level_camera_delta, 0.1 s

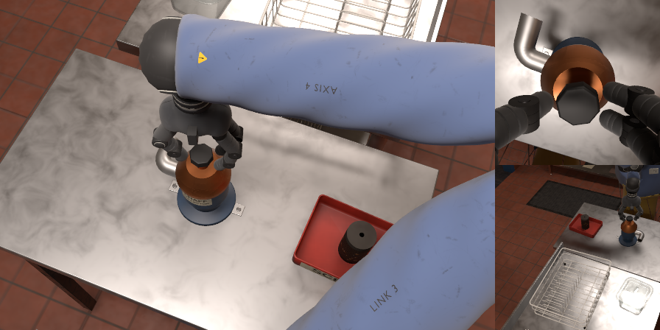R -65 852 442, 0 100 0, 100 0 -5, 47, tips 0 -36 177, 15 34 178, -15 34 178. Camera 1918, 2 90 44, 100 -2 0

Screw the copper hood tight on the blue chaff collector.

R500500500500455500500t500500500i500500500m500500500
